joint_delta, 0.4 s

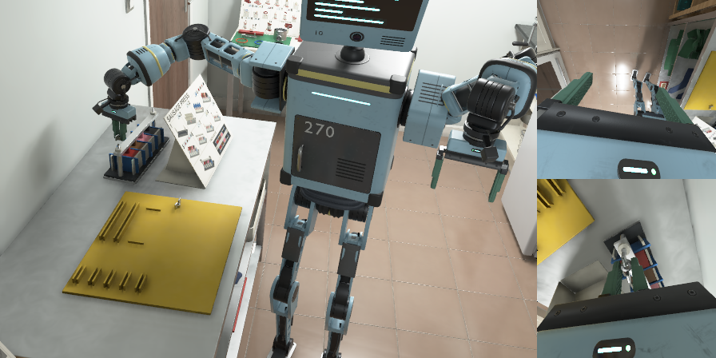R joints 83 119 -99 87 -85 69 -26, 91 -754 178, -1 -4 -100, -12 -99 5, 17. L joints -27 145 38 74 134 -93 18, 478 354 506, 0 0 -100, 0 -100 0, 110. Torso joints 518. Base. Camera 1564 244 1130, -81 -24 -54, -33 94 7

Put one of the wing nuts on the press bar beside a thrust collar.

R480492489547433447580483 B500500500
